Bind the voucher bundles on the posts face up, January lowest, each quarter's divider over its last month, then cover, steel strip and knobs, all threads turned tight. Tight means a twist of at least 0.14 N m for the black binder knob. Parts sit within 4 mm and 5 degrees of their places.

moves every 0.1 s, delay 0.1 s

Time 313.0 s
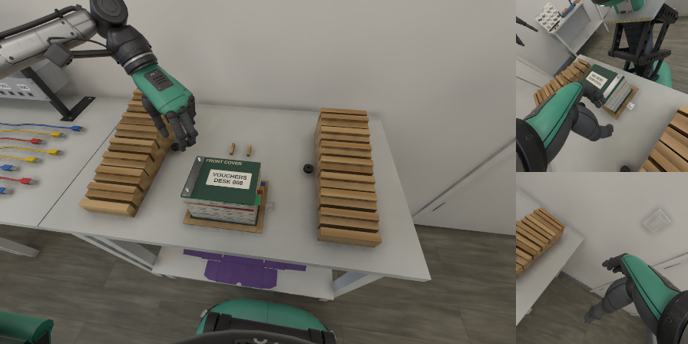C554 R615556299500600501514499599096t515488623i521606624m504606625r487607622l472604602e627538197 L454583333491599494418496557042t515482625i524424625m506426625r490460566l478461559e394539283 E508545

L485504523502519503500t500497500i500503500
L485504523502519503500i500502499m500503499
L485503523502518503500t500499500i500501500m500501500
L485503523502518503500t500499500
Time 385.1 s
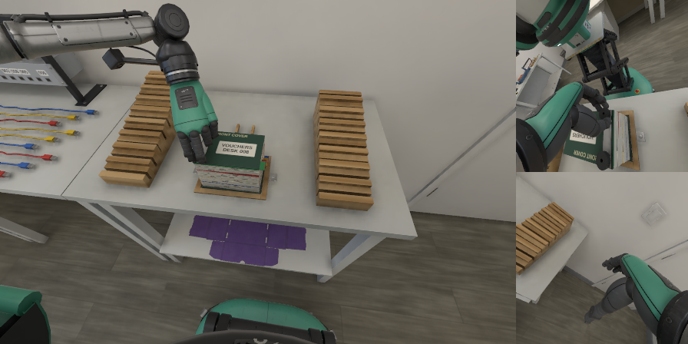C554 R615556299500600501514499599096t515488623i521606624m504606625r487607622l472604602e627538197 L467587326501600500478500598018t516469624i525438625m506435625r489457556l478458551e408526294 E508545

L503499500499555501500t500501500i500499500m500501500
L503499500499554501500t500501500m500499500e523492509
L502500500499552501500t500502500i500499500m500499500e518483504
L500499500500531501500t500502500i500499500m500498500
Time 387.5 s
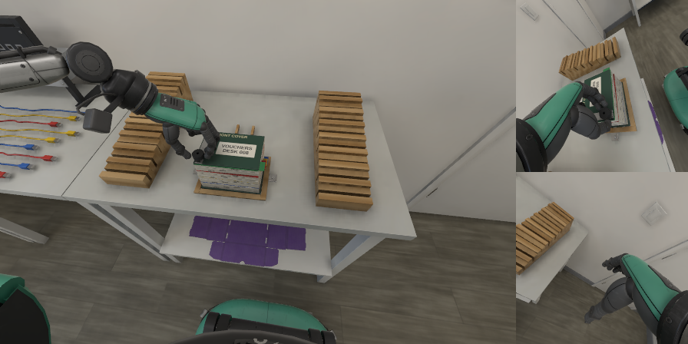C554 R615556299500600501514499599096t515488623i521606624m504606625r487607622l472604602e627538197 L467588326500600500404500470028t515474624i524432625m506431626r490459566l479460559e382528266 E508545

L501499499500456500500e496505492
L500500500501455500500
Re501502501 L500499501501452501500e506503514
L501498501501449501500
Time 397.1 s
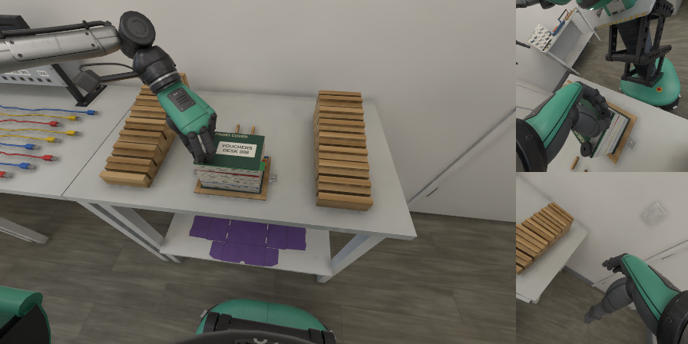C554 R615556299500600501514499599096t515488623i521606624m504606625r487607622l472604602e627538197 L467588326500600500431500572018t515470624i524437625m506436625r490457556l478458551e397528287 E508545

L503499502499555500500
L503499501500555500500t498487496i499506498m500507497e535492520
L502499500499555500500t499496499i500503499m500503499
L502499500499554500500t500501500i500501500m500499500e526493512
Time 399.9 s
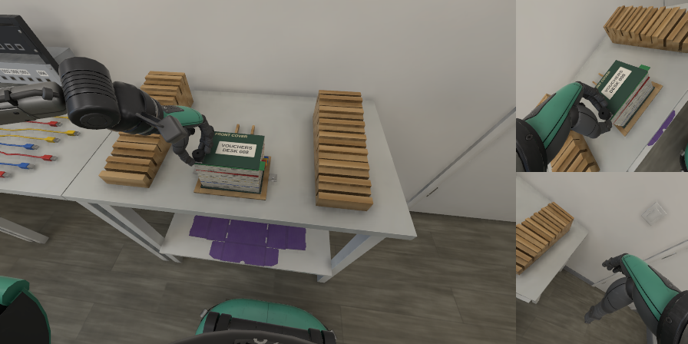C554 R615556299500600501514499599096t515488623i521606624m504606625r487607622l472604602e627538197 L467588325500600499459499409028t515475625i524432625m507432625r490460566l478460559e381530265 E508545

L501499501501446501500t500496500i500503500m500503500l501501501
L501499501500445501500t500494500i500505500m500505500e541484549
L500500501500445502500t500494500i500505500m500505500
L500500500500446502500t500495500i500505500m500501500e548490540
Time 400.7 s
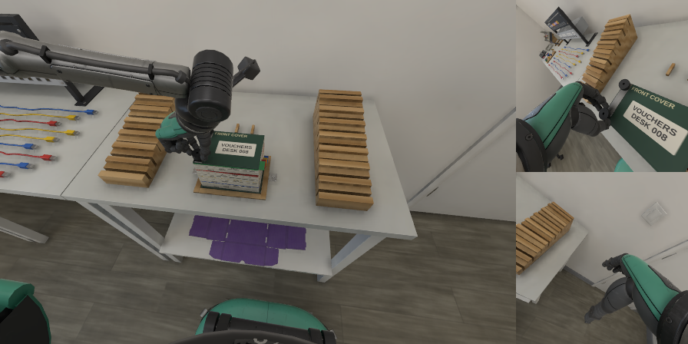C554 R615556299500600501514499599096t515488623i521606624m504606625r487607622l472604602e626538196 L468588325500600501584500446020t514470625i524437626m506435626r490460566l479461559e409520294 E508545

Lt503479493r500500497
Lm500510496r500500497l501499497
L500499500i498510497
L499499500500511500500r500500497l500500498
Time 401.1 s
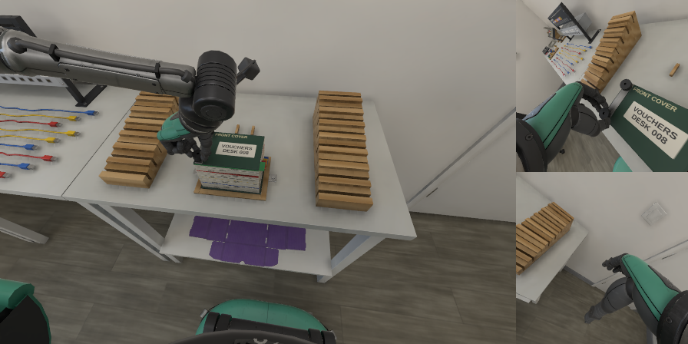C554 R615556299500600501514499599096t515488623i521606624m504606625r487607622l472604602e627538196 L468588325500600500585500448018t515469624i524437625m506436625r490460562l479461556e410520294 E508545

L499500499500532500500r500499497l500500498
L499500499499547500500e464501474
L499500499499553500500
L499500499500554499500r500499498l500499499
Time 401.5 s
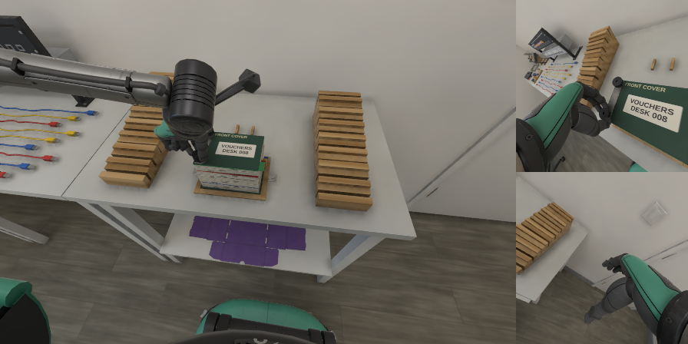C554 R615556299500600501514499599096t515488623i521606624m504606625r487607622l472604602e626538197 L468588325500600500559500420018t516469624i524437625m506436625r490460558l479460553e401520289 E508545

L499500499500555499500
L500500500500554499500
L500500500500551499500t500480494r499499499l500499499
L500501500499549499500
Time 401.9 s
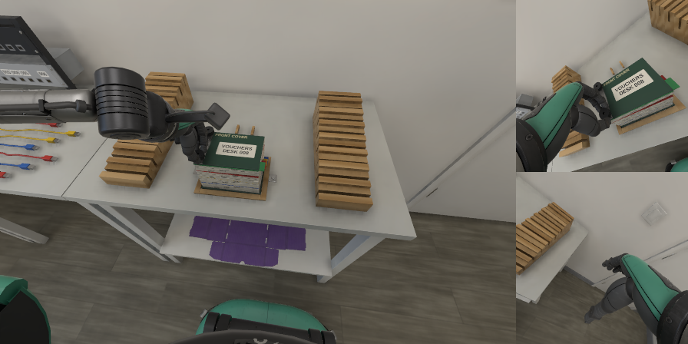C554 R615556299500600501514499599096t515488623i521606624m504606625r487607622l472604602e627538196 L467588325500600500486500401018t516469624i524437625m506436625r490459557l479459552e385527271 E508545

L500501500499547499500
L500500500500545499500
L500501501500543499500e500498502
L500501501500543500500
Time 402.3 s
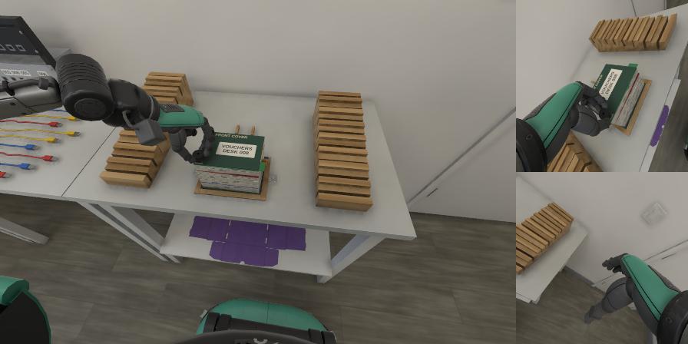C554 R615556299500600501514499599096t515488623i521606624m504606625r487607622l472604602e627538197 L467588325500600500427499432018t515469625i524437625m506436625r490458556l478458551e380531262 E508545

L500500501500545500500
L500501501499550500500
L500501501499553500500
L501501501499555499500
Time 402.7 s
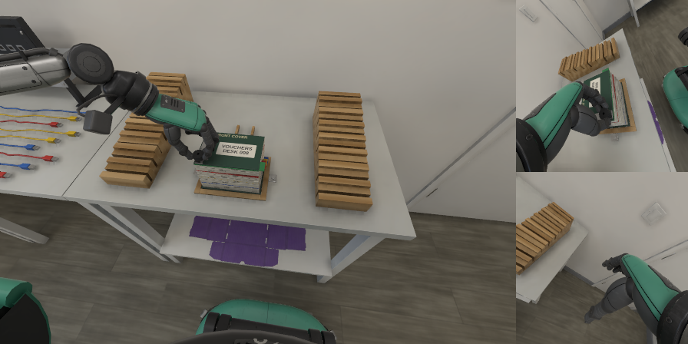C554 R615556299500600501514499599096t515488623i521606624m504606625r487607622l472604602e627538197 L467588326499600500401499489018t515469625i524437625m506437625r490458556l478458551e383529269 E508545

L501500501499555500500
L501500501499555500500e535495539
L501500501499555500500t499479493m500508497r500499499
L501500501500555501500
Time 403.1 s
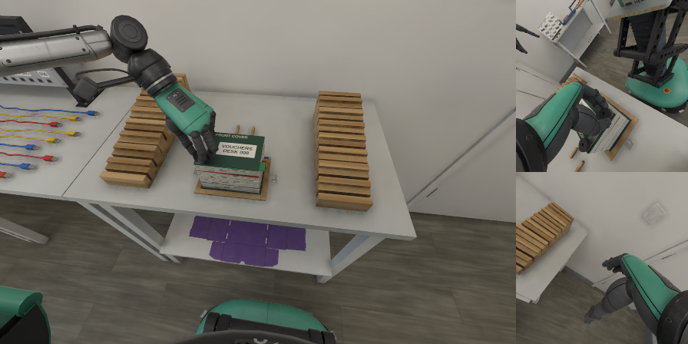C554 R615556299500600501514499599096t515488623i521606624m504606625r487607622l472604602e627538197 L467588326501600500421500562018t516469625i524437625m506437625r490458556l478458551e395528284 E508545

L502500501500555501500e540493529
L502500501500555501500
L501499501499555501500t499488496i499506498m500505498e536492520
L501499500499555501500t500498500i500501500m500501500
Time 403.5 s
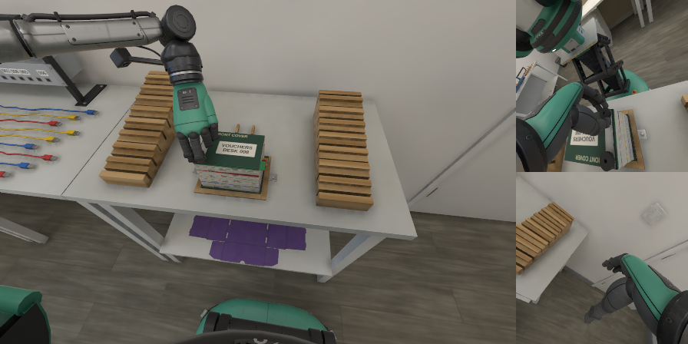C554 R615556299500600501514499599096t515488623i521606624m504606625r487607622l472604602e627538197 L468588326501600500488500599018t516469625i524436625m506436625r490457556l478458551e410526296 E508545

L501499500500555501500t500501500i500499500m500500499e525493511
L501499500501555501500t500502500m500499500e520484506
L500499500501539502500t499502500i499499500m500499500
L499499501500499502500t499503500i500499500m500498500e504493500
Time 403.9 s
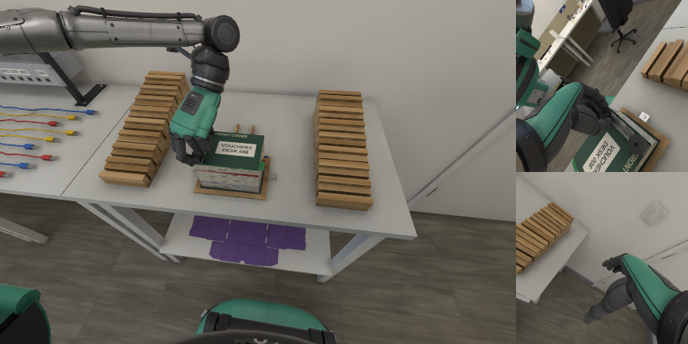C554 R615556299500600501514499599096t515488623i521606624m504606625r487607622l472604602e627538196 L468588325502600500561499579022t517470625i524433626m506435625r490457556l478458551e419522300 E508545

L499500502500464501500t500504500i500498500m500496500e494503498
L499500501501448501500t500503500i500498499
L498501500501446501500i500498499m500499500e478506491
L499500500500446500500t500501500i500499500m500501500r500500501
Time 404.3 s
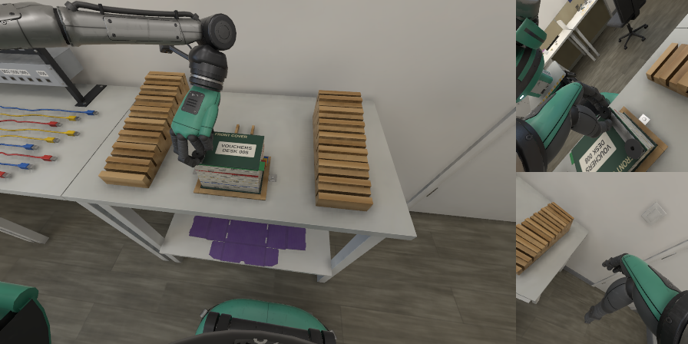C554 R615556299500600501514499599096t515488623i521606624m504606625r487607622l472604602e627538196 L468588326500600500534500594028t516474625i524431626m506431626r490457556l478458551e417522299 E508545

L499499500500447500500i500501501r500501502l500501501
L499500499500447500500t499500500i500502500r500502506l501502505
L499500499501446500500r500501504l500501504
L499500498501446500500r500501506l500501502e461503468
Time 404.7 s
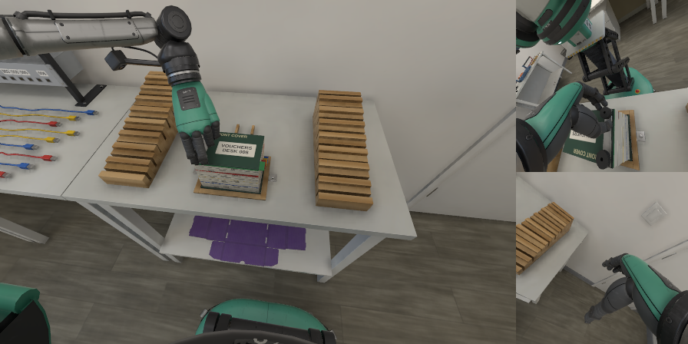C554 R615556299500600501514499599096t515488623i521606624m504606625r487607622l472604602e626538196 L468588326500600500458500591029t516475625i524431626m506432626r490459558l478460553e405525292 E508545

L499500499501446500500l500500502
L499500499501446500500r500500504e466502463
L499500498501446500500r500500502
L500499498501447500500l500500502
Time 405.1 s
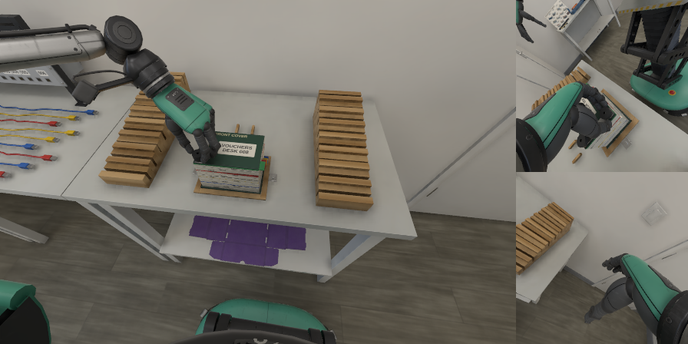C554 R615556299500600501514499599096t515488623i521606624m504606625r487607622l472604602e627538196 L467588326499600499406500535028t515475625i524432625m506432626r490460564l478460557e390526279 E508545

L500499498501448500500r500500501
L500499498501452500500e484504473
L501499498501455500500l501500501
L502499499501456500500
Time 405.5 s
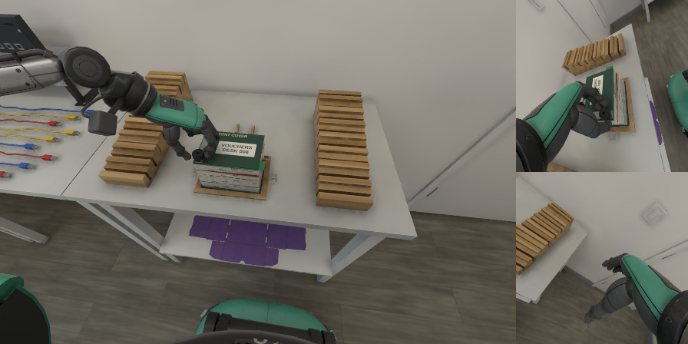C554 R615556299500600501514499599096t515488623i521606624m504606625r487607622l472604602e627538197 L467588325500600499407499462028t515475625i524432625m506432626r490460566l478460558e381529265 E508545

Re501500500 L501500499501455500500e498508498
L500500500501454500500l500501501
L500500501501451501500
L501498501501448501500
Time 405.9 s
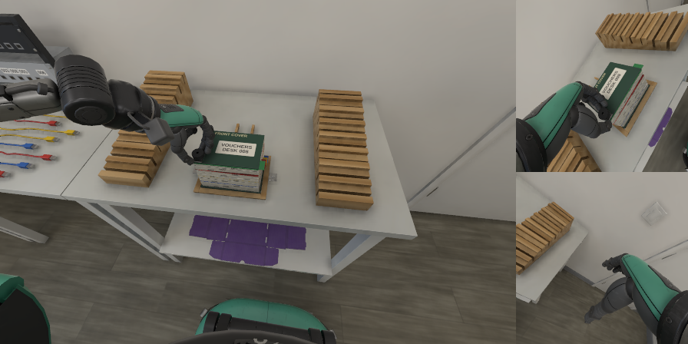C554 R615556299500600501514499599096t515488623i521606624m504606625r487607622l472604602e626537196 L467588325500600500448500415028t515475625i524432625m506432626r490460566l479461559e380530263 E508545

L501499500501446501500
L500499500500446501500t500494500i500504501m500505500
L500500501500446501500i500504501m500506500
L500500501500445501500t500494500i500506500m500506500e547491544
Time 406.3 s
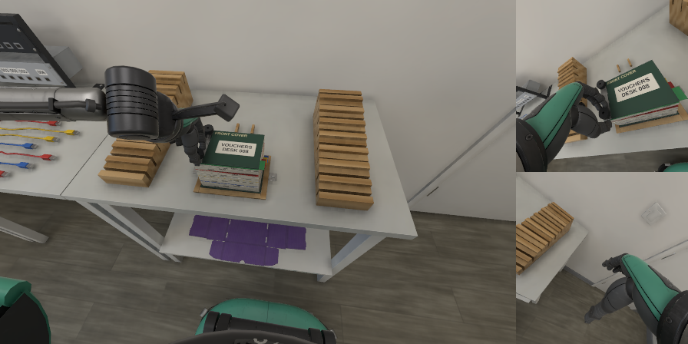C554 R615555299500600501514499599096t515488623i521606624m504606625r487607622l472604602e626537196 L467587325501600500520500402026t515473625i524433626m506433626r490460566l478461560e390525278 E508545

L501500500500445502500t500499499i500508499m500500499e546490538
Re500503501 L501499500500454502500t501493498i499505499m500504498e541488527
L501499499500474502500t503484496i498506498m499508497r500500497l501499498
L500499499499491501500t504478493i498509496m499512495
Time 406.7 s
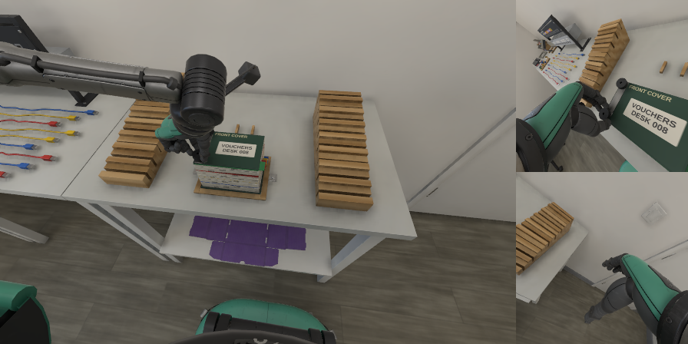C554 R615556299500600501514499599096t515488623i521606624m504606625r487607622l472604602e626538196 L468588325501600501581500441020t514471625i525438626m507435626r490460566l478461560e407522293 E508545

Lt503483495i498508497m500510496r500500497l501499497
Lt502486496m500509497r500500497
Lr500500497l500500498
L500499499500501500500r500500497l500500498
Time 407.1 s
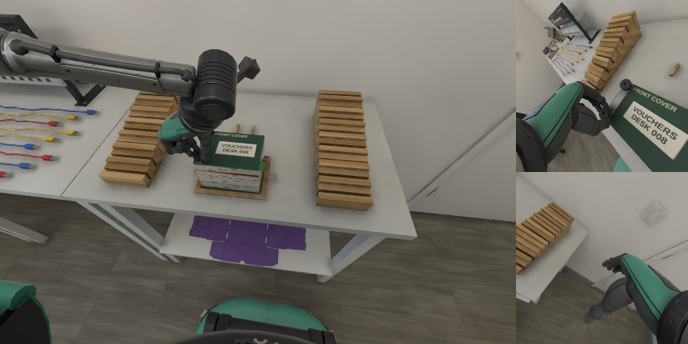C554 R615556299500600501514499599096t515488623i521606624m504606625r487607622l472604602e627538197 L468588325500600500585500448018t515469625i524437626m506436626r490460562l479460557e409521294 E508545

L499499499500517500500e490496492
L499500499500538500500r500499497l500499498
L499500499499551500500m500508497l500499498
L499500499499554499500t500484495r500499497l500499498e456508463
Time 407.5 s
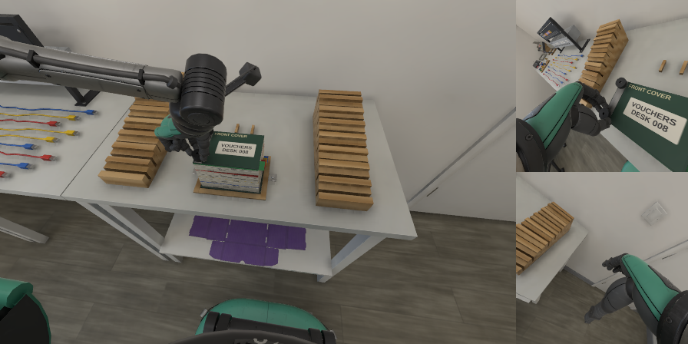C554 R615556299500600501514499599096t515488623i521606624m504606625r487607622l472604602e626538196 L468588325500600500569500428018t516469625i524437626m506436626r490459559l479460554e404520291 E508545

L499500499499554499500t500482494i499510497m500509496l500499498
L500500499500554499500t500480493i499511497r500499498
L500500499500553499500t500479493m500510496
L500500500500551499500r499498499
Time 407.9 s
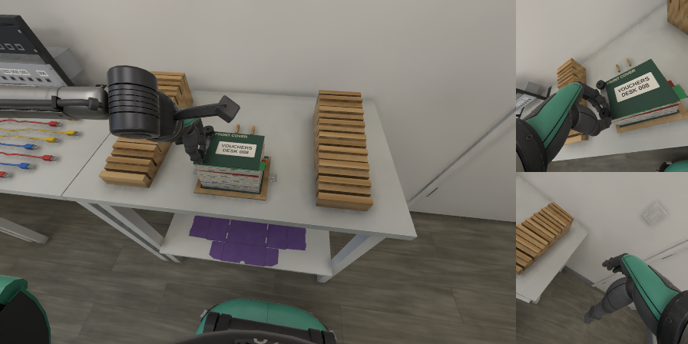C554 R615556299500600501514499599096t515488623i521606624m504606625r487607622l472604602e627538197 L468588325499600499499499400017t516469625i524437626m506436625r490458556l478458551e387525274 E508545

L500501500500548499500t500480493
L500501500500545499500
L500500501500544499500e497500495
L500500501499545499500
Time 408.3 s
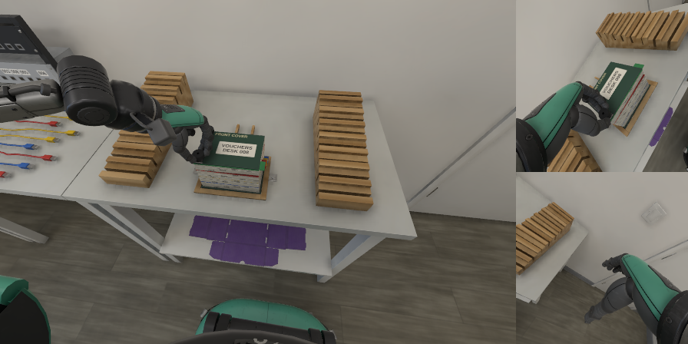C554 R615556299500600501514499599096t515488623i521606624m504606625r487607622l472604602e627538197 L467588325500600500435500424017t515469625i524438626m506436626r490457556l478458551e380531262 E508545

L500501501499545500500
L500501501499548500500
L500500501500552500500
L500500502499554499500
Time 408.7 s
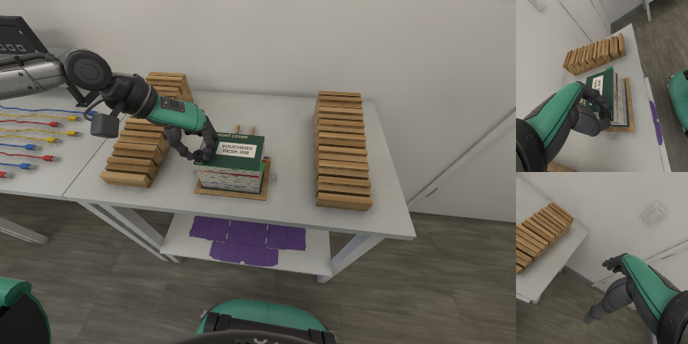C554 R615556299500600501514499599096t515488623i521606624m504606625r487607622l472604602e627538197 L467589326499600500402499478017t515469625i525438626m506437625r490457556l478458551e382530267 E508545

L501500502499555500500
L501500501499555500500
L501500501499555500500e536496538
L501500501499555500500
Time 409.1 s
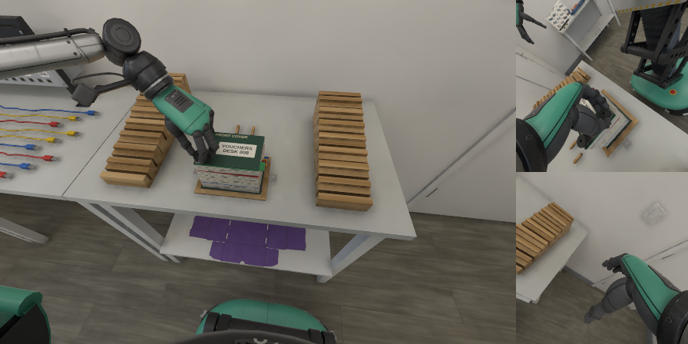C554 R615556299500600501514499599096t515488623i521606624m504606625r487607622l472604602e627538197 L467589326500600500415500552017t516469625i525438626m506437625r490457556l478458551e393530282 E508545

L502500501500555501500e540493532
L502500501500555501500
L502499501500555502500t500481494i498510497m500508497e538492523
L502499501500555502500t500492498i499505499m500504499
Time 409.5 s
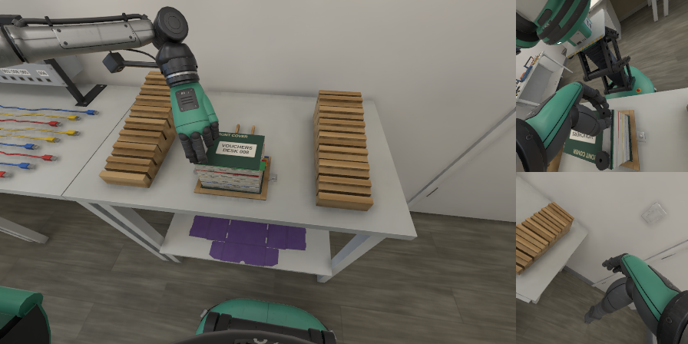C554 R615556299500600501514499599096t515488623i521606624m504606625r487607622l472604602e627538197 L468588326501600500476500597017t516469624i525437626m506437625r490457556l478458551e407527294 E508545

L501499501500555501500t500501500i499500500m499500500e529493514
L501499500499555501500i500500499m500500499e524487509
L501499500500554502500t499502500i500499499m500499499e519483505
L500499501500524502500t499502500i500499500m500498500
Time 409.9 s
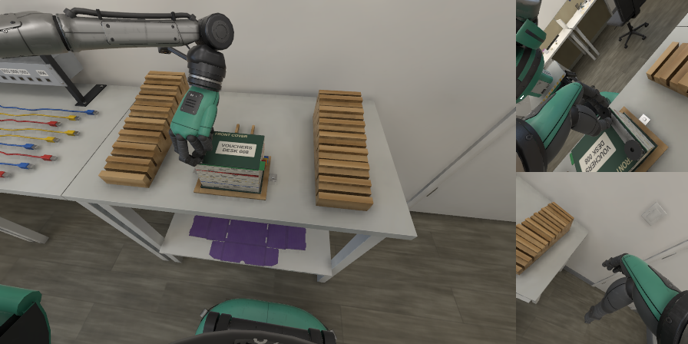C554 R615556299500600501514499599096t515488623i521606624m504606625r487607622l472604602e627538197 L468588325502600500551499586021t517470625i525435626m506435626r490457556l478458551e418523300 E508545

L499499501501482502500t499504500i500498500m500496500e500499500
L498500501501455501500t499504500i499497499m500496500r500502504l501502502
L498500501501447501500i499498499m500498500l500501503e482505493
L498500500500446500500r500502507l501502506
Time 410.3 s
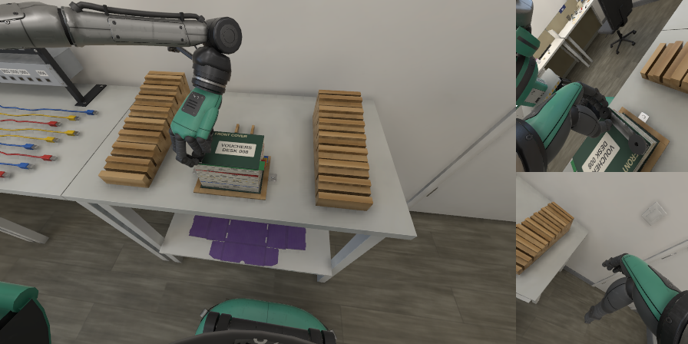C554 R615556299500600501514499599096t515488623i521606624m504606625r487607622l472604602e626538197 L468588325500600500545500589028t516474625i525432626m506431625r490457557l478459552e418522299 E508545

L499499500500446500500i499501500m500501500r500500504
L499499499500446500500r500500504l500500503
L499500499500446500500l500500502
L499501499501446500500r500500502e462503471
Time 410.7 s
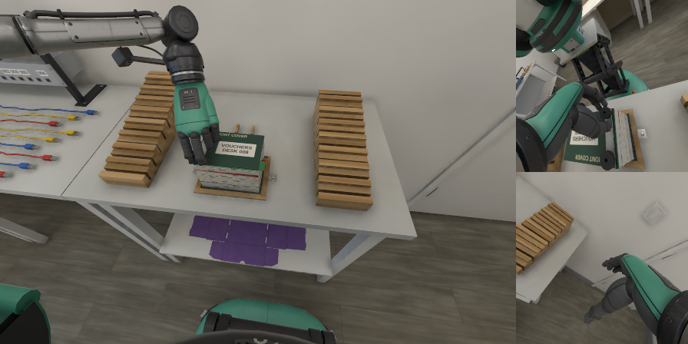C554 R615556299500600501514499599096t515488623i521606624m504606625r487607622l472604602e626538197 L468588326500600500469500595029t516475625i524431625m506431626r490459563l478461558e407525294 E508545

L499500499501446500500
L499500498501446500500r500501501l501500501e464500463
L499500498501446500500r500501501
L499499498501446500500
